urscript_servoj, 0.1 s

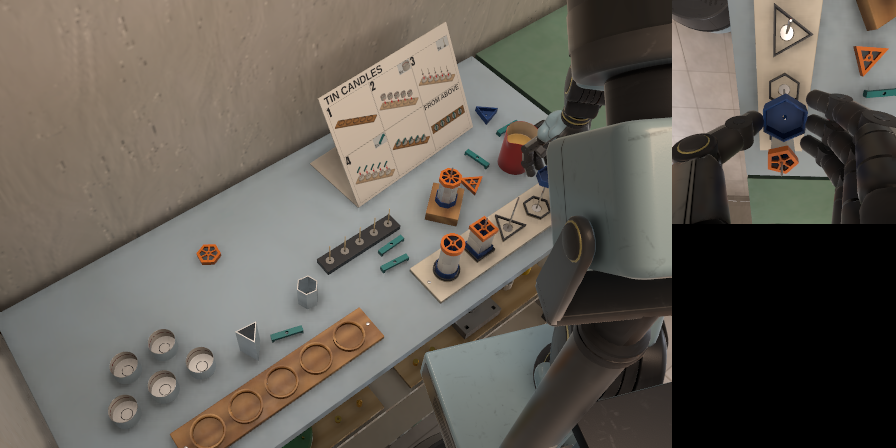R joints 24 34 0 116 1 30 -47, 594 -236 153, 1 1 -100, 93 38 1, 47, tips 0 -35 176, 30 33 178, 0 35 178, -30 33 178. Torso joints 620. Base. Camera -252 494 1349, 56 -14 -81, -25 -97 0
servoj([0.4259, 0.5958, 0.0063, 2.0249, 0.0098, 0.5167, -0.8172])
rq_move(177)
set_thumb([0.000, -0.035, 0.176])
set_index([0.030, 0.033, 0.178])
set_middle([0.000, 0.035, 0.178])
set_ring([-0.030, 0.033, 0.178])
set_torso([0.620])
set_base([0.000, 0.000, 0.0000])

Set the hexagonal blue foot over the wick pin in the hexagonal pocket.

servoj([0.4276, 0.6489, 0.0080, 2.0245, 0.0089, 0.4631, -0.8174])
rq_move(202)
set_thumb([0.000, -0.033, 0.175])
set_middle([0.000, 0.031, 0.178])
